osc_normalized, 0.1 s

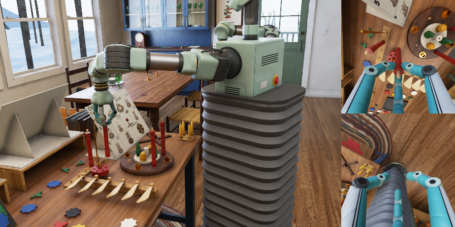R 388 -350 356, 0 0 -100, -90 -43 0, 44, tips 0 -30 146, 26 15 147, -26 15 147. L 477 441 234, 1 0 -100, -28 -96 -1, 16, tips 0 17 145, 13 -7 146, -14 -7 146. Base. Camera -618 1187 672, 65 -70 -30, -74 -67 -3

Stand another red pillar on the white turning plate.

[0.000, 0.000, 0.000, 0.000, 0.000, 0.000, 0.38, 0.000, 0.000, 0.000, 0.000, 0.000, 0.000, 0.000, 0.000, 0.000, -0.021, -0.141, 0.018, 0.000, 0.000, 0.000, 0.98, 0.000, 0.000, 0.000, 0.000, 0.000, 0.000, 0.000, 0.000, 0.000, 0.000, 0.000, 0.000]
